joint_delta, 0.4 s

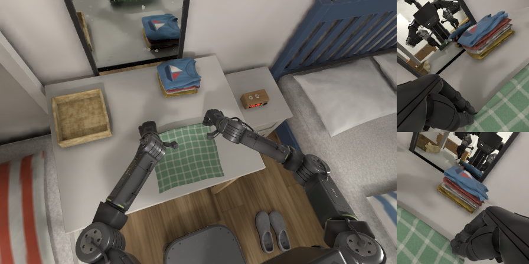R joints 49 29 -60 88 22 -61 63, 629 -109 856, 14 16 -98, 99 -9 13, 0, tips 14 35 105, 21 39 104, 5 40 106, -8 36 48, -18 35 43. L joints 57 31 -70 82 30 -54 54, 646 113 856, 13 -8 -99, -99 8 -13, 0, tips 12 -33 105, 21 -41 105, 4 -39 105, -9 -36 47, -19 -35 43. Torso joints 724. Base. Camera 284 198 1748, 32 -27 -91, -35 -93 15

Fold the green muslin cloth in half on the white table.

R497506501521491488508500t500510497i498496499m500496498r500499500l500500501 L499508502520493491507501t502478491i496510495m500509494r500500500l500500500 B500500500
